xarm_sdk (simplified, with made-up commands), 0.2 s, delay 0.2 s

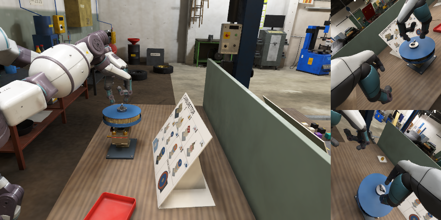R 712 21 244, 0 0 -100, 87 49 -1, 22, tips 21 27 153, 23 86 155, 9 54 93. L 673 244 245, 1 0 -100, -94 33 -1, 35, tips 23 -20 141, 23 -97 143, 8 -54 93. Base. Camera 867 -919 578, 5 93 -38, 100 -4 3
right.set_servo_cartesian([711.7, 21.0, 243.6, -179.7, 0.1, 119.1])
right.set_gripper_position(158)
right.move_thumb(21.3, 27.4, 153.0)
right.move_index(22.6, 85.8, 154.8)
right.move_middle(8.5, 54.1, 92.9)
left.set_servo_cartesian([672.7, 243.8, 244.7, -179.2, 0.0, -109.4])
left.set_gripper_position(252)
left.move_thumb(22.6, -20.0, 141.3)
left.move_index(22.8, -96.9, 142.9)
left.move_middle(8.2, -54.3, 92.9)
base.move(0.0, 0.0, 0.0)

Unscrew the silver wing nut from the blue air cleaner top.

right.set_servo_cartesian([711.7, 21.2, 244.0, -179.8, 0.1, 119.1])
right.set_gripper_position(144)
right.move_thumb(21.4, 29.8, 153.0)
right.move_index(22.7, 86.7, 154.7)
right.move_middle(8.6, 54.6, 92.9)
left.set_servo_cartesian([674.6, 220.8, 230.6, -178.7, 0.1, -110.9])
left.set_gripper_position(257)
left.move_thumb(22.7, -19.4, 141.2)
left.move_index(22.8, -97.4, 142.8)
left.move_middle(8.2, -54.5, 93.2)
base.move(0.1, 0.0, 0.0)
